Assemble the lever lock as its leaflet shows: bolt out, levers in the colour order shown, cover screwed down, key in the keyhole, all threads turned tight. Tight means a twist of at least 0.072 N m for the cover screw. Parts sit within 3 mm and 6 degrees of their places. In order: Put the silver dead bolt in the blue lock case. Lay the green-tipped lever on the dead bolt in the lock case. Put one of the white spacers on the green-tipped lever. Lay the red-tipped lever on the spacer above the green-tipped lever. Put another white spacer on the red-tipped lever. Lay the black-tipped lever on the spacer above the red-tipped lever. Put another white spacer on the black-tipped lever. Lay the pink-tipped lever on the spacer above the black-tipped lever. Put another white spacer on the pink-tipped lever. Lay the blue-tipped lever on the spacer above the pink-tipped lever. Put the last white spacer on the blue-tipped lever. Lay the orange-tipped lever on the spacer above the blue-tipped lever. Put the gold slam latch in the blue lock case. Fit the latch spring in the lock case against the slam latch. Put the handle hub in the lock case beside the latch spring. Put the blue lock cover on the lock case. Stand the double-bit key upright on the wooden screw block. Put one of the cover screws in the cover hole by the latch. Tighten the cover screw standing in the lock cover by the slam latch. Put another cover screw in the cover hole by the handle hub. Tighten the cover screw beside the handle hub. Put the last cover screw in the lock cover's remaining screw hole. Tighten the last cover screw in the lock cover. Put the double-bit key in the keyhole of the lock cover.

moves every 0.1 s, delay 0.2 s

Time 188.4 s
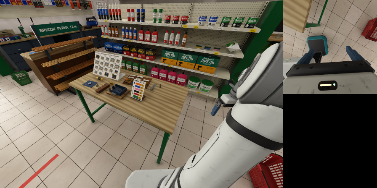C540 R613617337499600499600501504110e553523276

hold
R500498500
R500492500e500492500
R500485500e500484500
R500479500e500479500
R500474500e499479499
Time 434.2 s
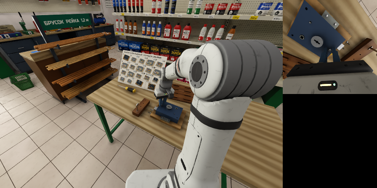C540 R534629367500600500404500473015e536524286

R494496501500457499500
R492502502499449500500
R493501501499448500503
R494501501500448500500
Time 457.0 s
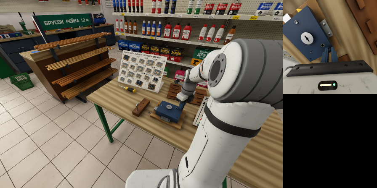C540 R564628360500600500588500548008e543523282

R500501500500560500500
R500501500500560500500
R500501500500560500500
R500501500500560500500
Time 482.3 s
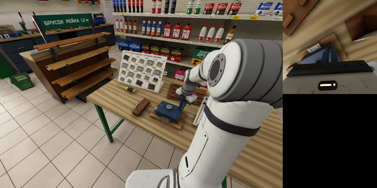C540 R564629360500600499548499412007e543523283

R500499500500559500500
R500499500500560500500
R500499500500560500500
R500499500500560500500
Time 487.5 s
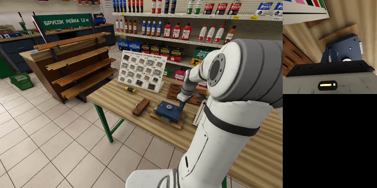C540 R564629360499600499418499442008e543523283

R500499501500530500500
hold
hold
hold
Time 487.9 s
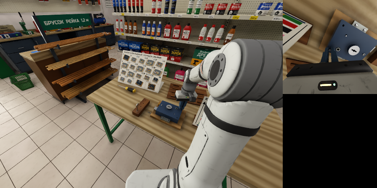C540 R564629359499600498400499501008e543523283

R500499501501500500510
R500499501501500500507
hold
hold
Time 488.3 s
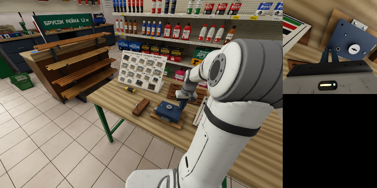C540 R564628360499600499400499503014e543523282

hold
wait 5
R500501500
hold
hold
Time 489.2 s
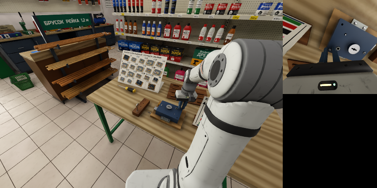C540 R564628360499600500400499503015e543523282

hold
R500487500
R498476500500496500500
R492479500500478499500
R485490501500460499503
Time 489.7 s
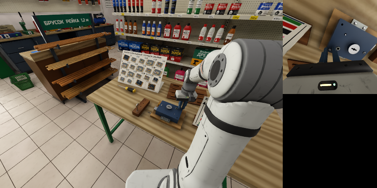C540 R564627360499600499400499503015e542523281

R481497502500451500500
R480499501500449500500
R480500501500448500500
R480500502500448500500
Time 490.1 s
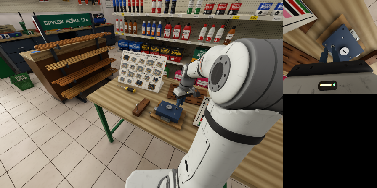C540 R559621360500600500411500455015e540522278

R481500502499449500500
R481500501499449500500
R481500501500448501500
R482500501500448501500
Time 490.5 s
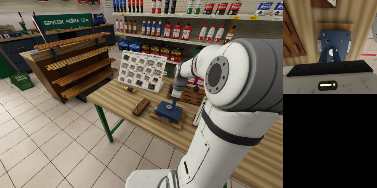C540 R550621361500600499468500405018e539522278

R483500501500449500500
R483500501500449500500
R483499501500448500500
R484500502500448500500
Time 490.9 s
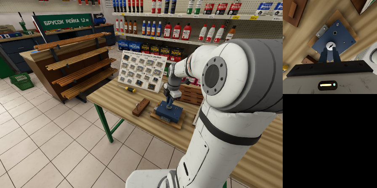C540 R542621361500600499543499410018e537522278

R485500501500449500500
R485500501500449500500
R485500501500448500500
R485500501500448500500
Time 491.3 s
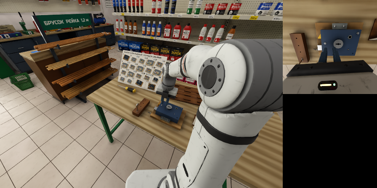C540 R535621362500600500594500465018e536522278

R486500501500449500500
R485499501500449500500
R483500501500449500500
R481502501500453500500
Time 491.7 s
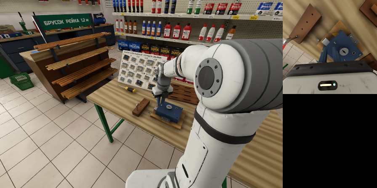C540 R529621362500600500591500541018e535522278

R479509502500470500500
R478517502500488500500
R484522501
R493523500
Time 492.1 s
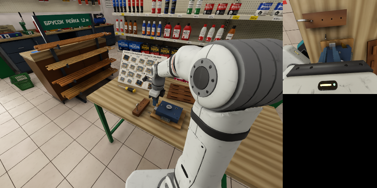C540 R521623363500600500549500587018e533523281

R498518500
R500511500
R500506499
R500504500
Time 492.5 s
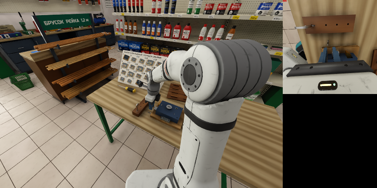C540 R516632363500600500548500588018e531524285

R500502500
hold
hold
hold
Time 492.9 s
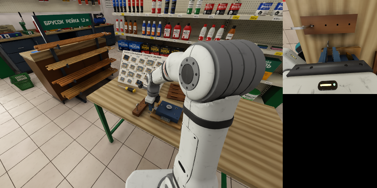C540 R516634363500600500548500588018e531524286

hold
R496505498500505500500
R493510497500510500500
R494516497500509500500
R497518498500505500500
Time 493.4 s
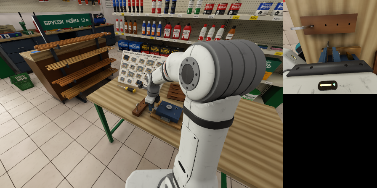C540 R516635363500600500550500587018e531524287

R499517499500502500500
R499512500
R500507500
hold
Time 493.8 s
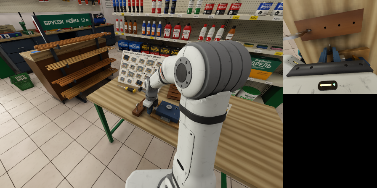C540 R514642362500600500558500582018e529526290

hold
R500500499500500500483
hold
hold
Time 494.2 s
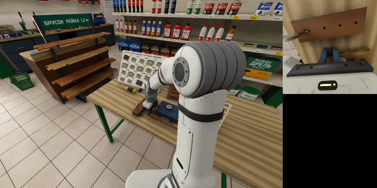C540 R514644362500600500558500582018e529526291

hold
hold
hold
R500488500
R500477501
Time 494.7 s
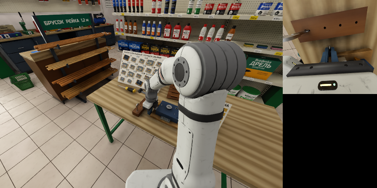C540 R514644362500600500558500582008e529526291

R502470507500498500500
R504470518500496500500
R507481539500491500500
R511493557500486500500
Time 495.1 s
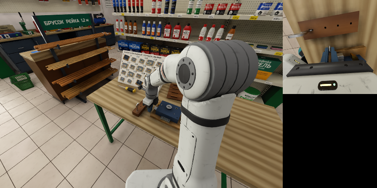C540 R514636363500600500557500582008e530525288

R513501567500482500500
R513501566501481499500
R510504557501486499500
R508510546501492500500
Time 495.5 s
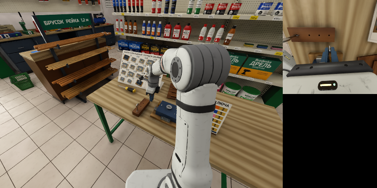C540 R518631384500600499540501592008e530530302

R505520527
R503527511
R501524502
R500516501
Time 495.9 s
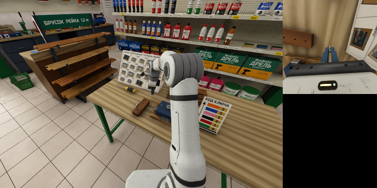C540 R522635404500600499527501596008e530540318

R500509500
R500506499
hold
hold
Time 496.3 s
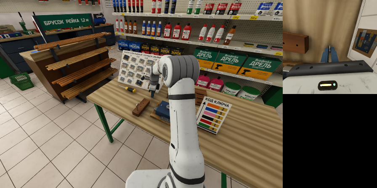C540 R522643405500600500527500596008e530542322

hold
R500500500500500500513
hold
hold
hold
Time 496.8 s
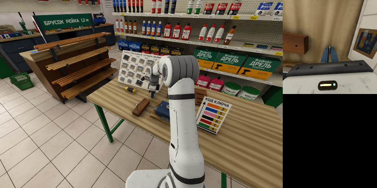C540 R522644405500600500527500596008e530543322

hold
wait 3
R500488500
R500478500
R502475499
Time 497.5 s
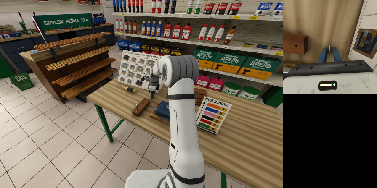C540 R522644405500600500527500596021e530543322

R504480498
R504491499
R501503499
R500507500
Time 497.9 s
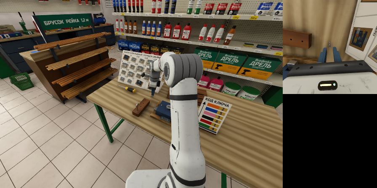C540 R523635404500600500527500596021e530540318

R500504500
R500501500
hold
hold
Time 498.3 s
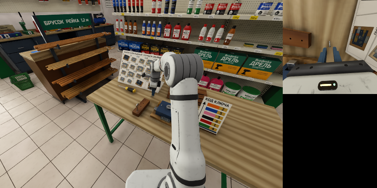C540 R523636404500600500527500596021e531540319

R500500500
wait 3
R499501500502500507500
R498501500504501514500
R500501500505501517500
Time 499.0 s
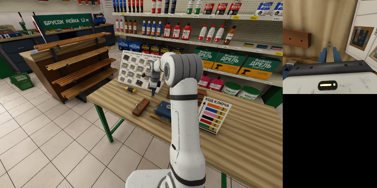C540 R523636404500600500527500596021e531540319

R499500500506501517500
R499500500506501517500
R499500500505501518500
R498500501505501518500
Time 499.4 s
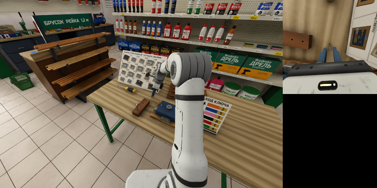C540 R523637404477597507528499596021e536539316

R499501501505501517500
R499504500505501516500
R500508500504501514500
R500511500502500508500
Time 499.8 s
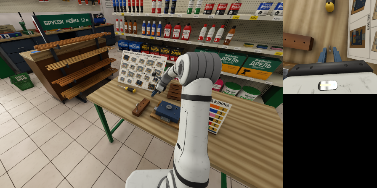C540 R522637405453587515530500595021e541538316

R500512500
R499509500
hold
hold
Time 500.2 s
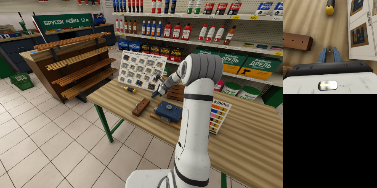C540 R522641405442580518530500595021e544541319

R500499499500500500479
hold
R500500500
hold
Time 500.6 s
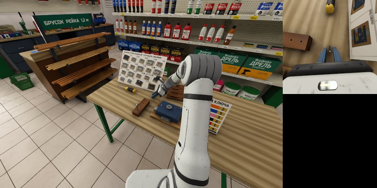C540 R522642405442580518530500595021e544541319

hold
hold
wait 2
R500489500
R500477499
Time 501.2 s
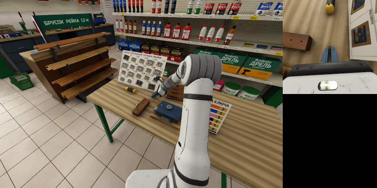C540 R522642405442580518530500595008e544541319

R501469497
R502466494
R505459486499500499500
R509456477498501497500
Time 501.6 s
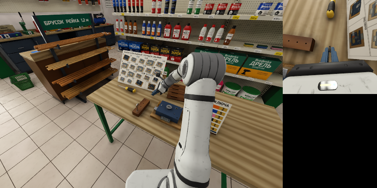C540 R522634404443580518530500595008e544538315

R513466468494501490500
R516480464490501483500
R516493464488502479500
R517499465488502478500
